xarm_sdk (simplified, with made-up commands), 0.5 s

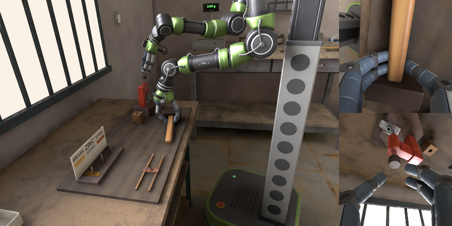R 547 198 1028, 26 33 -91, -79 62 0, 29, tips 0 -24 145, 12 23 146, -12 23 146. L 348 298 839, -21 -11 -97, 87 43 -23, 19, tips 0 20 144, 12 -17 147, -12 -17 146. Base. Camera -143 1094 1300, 48 -77 -42, -86 -51 -6
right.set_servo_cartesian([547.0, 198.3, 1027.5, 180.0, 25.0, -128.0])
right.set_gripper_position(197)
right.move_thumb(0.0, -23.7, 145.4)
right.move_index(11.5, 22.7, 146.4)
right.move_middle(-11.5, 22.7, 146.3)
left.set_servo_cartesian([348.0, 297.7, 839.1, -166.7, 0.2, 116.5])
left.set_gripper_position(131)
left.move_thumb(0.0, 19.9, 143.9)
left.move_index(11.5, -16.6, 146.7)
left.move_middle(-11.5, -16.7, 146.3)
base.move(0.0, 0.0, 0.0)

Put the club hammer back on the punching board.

right.set_servo_cartesian([548.1, 198.0, 1018.4, 180.0, 25.0, -128.0])
right.set_gripper_position(198)
right.move_index(11.5, 22.8, 146.3)
right.move_middle(-11.5, 22.8, 146.3)
left.set_servo_cartesian([347.9, 297.9, 836.5, -166.8, 0.1, 116.6])
left.set_gripper_position(32)
left.move_thumb(0.0, 11.5, 141.7)
left.move_index(11.5, -10.0, 144.9)
left.move_middle(-11.5, -10.1, 144.5)
base.move(0.0, 0.1, 0.0)
